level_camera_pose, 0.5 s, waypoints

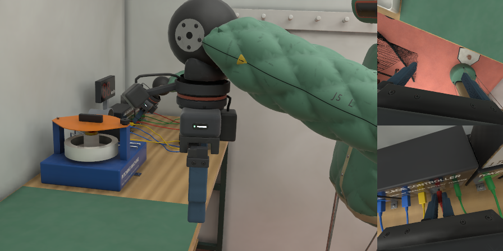R -229 517 1957, -58 81 10, 18 0 98, 11. L 20 240 538, 0 100 0, 4 0 100, 110. Base. Camera 572, 1 26 96, 100 -3 0
R443629739442581510518500598011 L505560385500600500504500600110 B500500500

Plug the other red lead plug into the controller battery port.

R439629740441580510517500599000
